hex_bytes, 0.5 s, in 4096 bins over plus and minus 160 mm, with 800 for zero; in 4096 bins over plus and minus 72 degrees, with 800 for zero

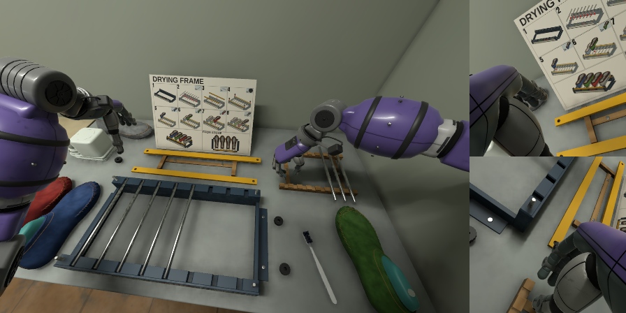R 181 457 333, 29 96 -3, -95 29 11, 20, tips 15 29 125, 24 64 125, 7 64 126, -10 40 66. L -310 323 368, 0 100 0, 13 0 -99, 96, tips 15 12 123, 21 -106 124, 4 -106 125, -12 -107 122. Base. Head -7 49. Camera 551, 0 75 66, 100 0 0

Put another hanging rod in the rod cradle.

553346AA48C87FC7F8CAA800800800800800800800800800800800800800800800800800800000800800800800800800800800800800800800800800800800800
